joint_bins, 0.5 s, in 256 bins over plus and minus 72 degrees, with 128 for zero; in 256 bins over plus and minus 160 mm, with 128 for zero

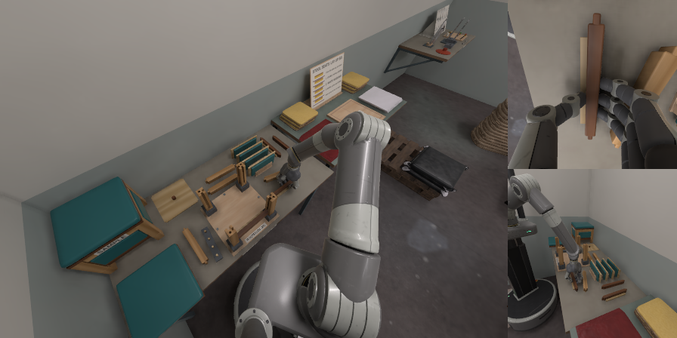R joints -2 62 19 94 -45 34 -23, 597 161 33, 0 0 -100, 54 84 0, 16, tips 0 -21 175, 30 19 178, 0 19 177, -30 19 178. Torso joints 862. Base. Head 19 55. Camera 9 180 961, 55 18 -82, 32 -95 0

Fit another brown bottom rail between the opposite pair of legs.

130 116 132 135 131 135 126 3 128 128 128 128 128 128 128 128 128 128 128 128 128 128 128 128 128 128
